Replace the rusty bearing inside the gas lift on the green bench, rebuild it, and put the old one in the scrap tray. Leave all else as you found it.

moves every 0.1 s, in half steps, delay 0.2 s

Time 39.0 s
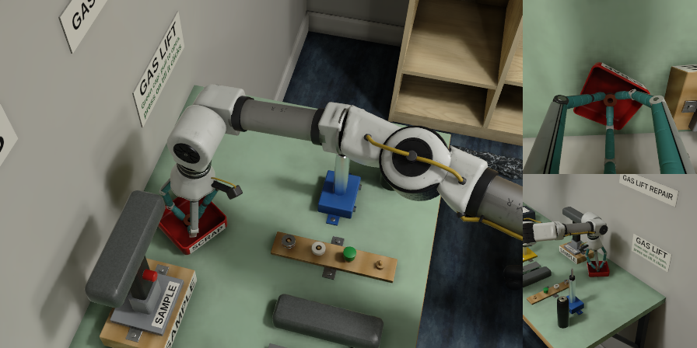C553 R454786433485598508423493437020t500484699i515509698m486508699e551703402

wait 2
Rt500509497i489493496m511493496
Rt500501500i500500501m500500501
Rt500499500i501500500m499500500
Rt500498500i501501500m499500500
Ri501501499m499500499
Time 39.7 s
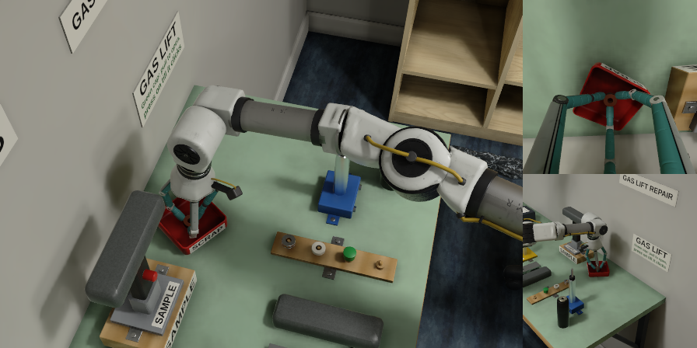C553 R454786433485598508423493437023t500483700i516510699m484509700e551703402

Rt500498500i502501500m498501500
Rt500497500i503502500m497502500
Rt500496500i502501500
Rt500497500m498501500
hold
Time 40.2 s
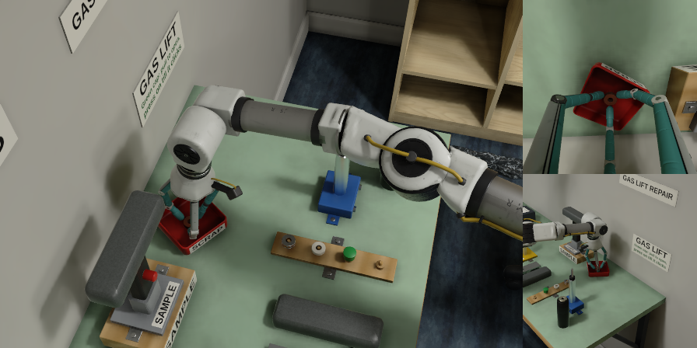C553 R454786433485598508423493437030t500479699i519511699m481511699e551703402

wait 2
R503484497
R505466497
R516436493
R533414489t500498500i502501501m498501500
R568422478497500495500e563404565
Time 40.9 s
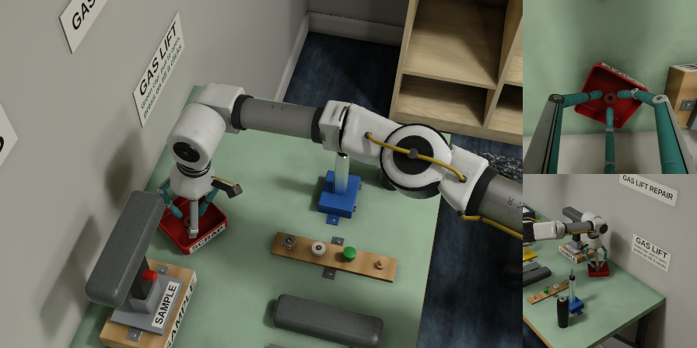C553 R455783433485598508423493437033t500477699i520512699m480511699e552700403

R603444470494500490500e580402573
R630472462491500486500e590412572
R643486458491500484500e595430569
R645494457491500486500e599442563
R645496457491500486500
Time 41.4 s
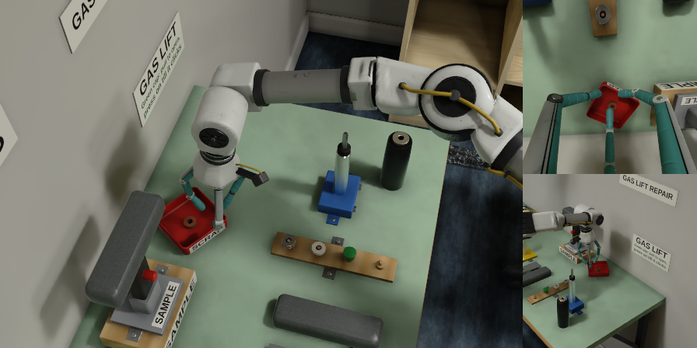C553 R473772427490599506422496437037t500475700i521513700m478512699e568680417

R639498457491500486500
R628502461493500486500
R595512470494500488500
R558522480
R527520488
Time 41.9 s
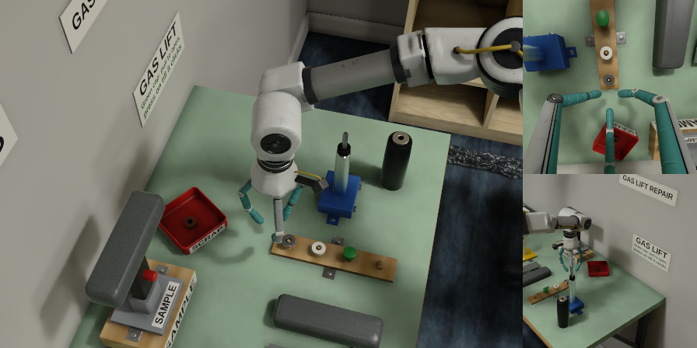C553 R500773420498600501422499437037t500475700i521512700m478512699e586671426

hold
hold
hold
R498498498
hold
hold
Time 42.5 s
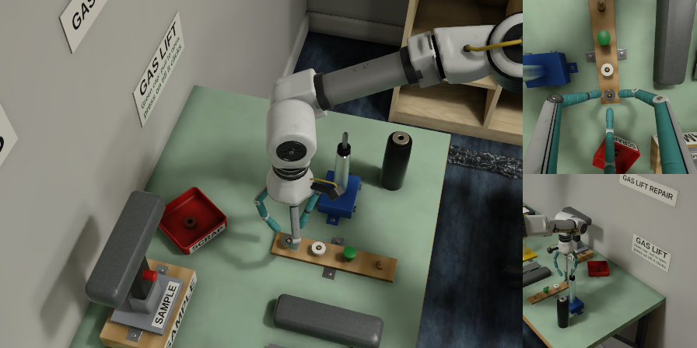C553 R504775418500600500422500437037t500475700i521512700m478512699e588672427

hold
hold
R498498498
R496500499
hold
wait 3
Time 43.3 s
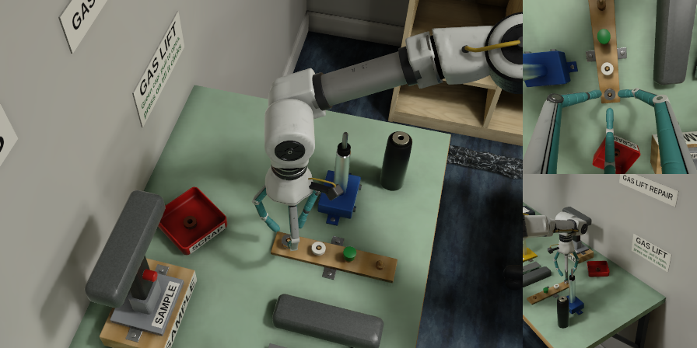C553 R503776419500600500422500437037t500475700i521512700m478512699e587672427

R499506496
R498516498
R498528498
R498536498
R498536498
R500532498
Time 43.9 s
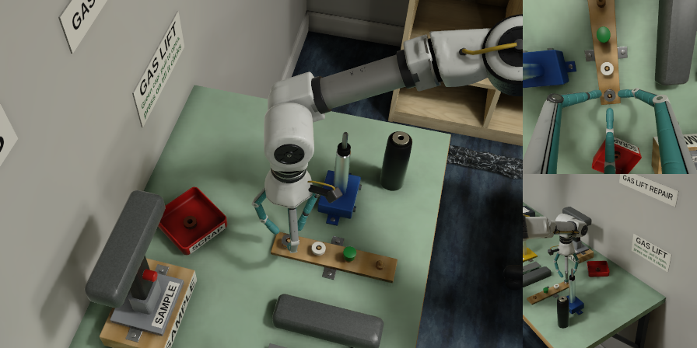C553 R503779419500600500422500437037t500475700i521512700m478512699e586674427

R500520498
hold
hold
Rt500503500i497498500m502499500
Rt500505500i495497500m504498500
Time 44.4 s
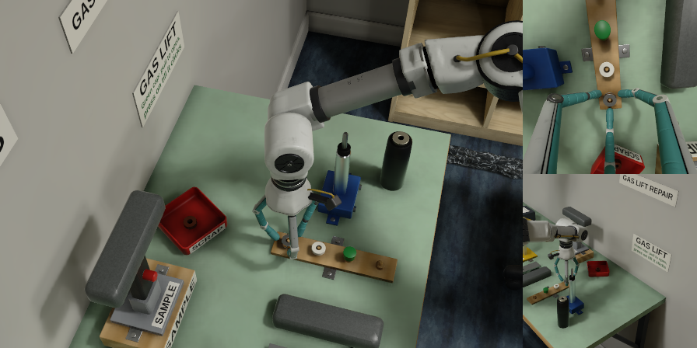C553 R503784419500600500422500437037t500475700i521512700m478512699e586677428

Rt500505500
Rt500505500i495497500m504498500
Rt500505500i495497500m504498500
Rt500505500i495497500m504498500
Rt500503499i496498498m503498499
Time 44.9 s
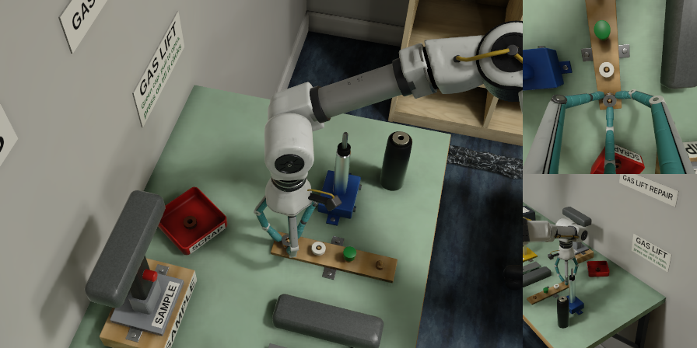C553 R503784419500600500422500437024t500482700i515509700m483510699e585677428

Rt500507497i490494495m509494496
Rt500512495i484490493m516490494
Rt500514495i482489493m517490493
hold
Rt500512496
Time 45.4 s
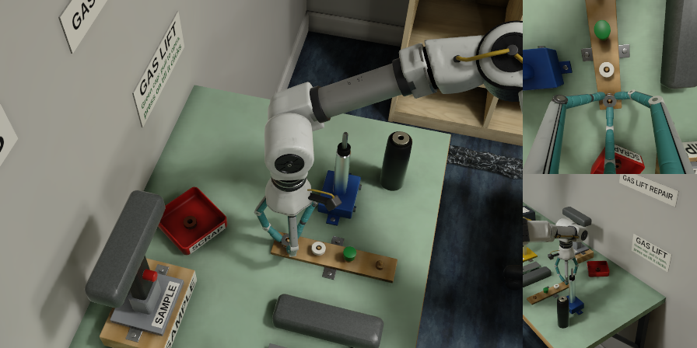C553 R503784419500600500422500437021t500484699i514508699m484509699e586677428

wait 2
R498486498
R498470498
R498444498
R500420498
R500392498
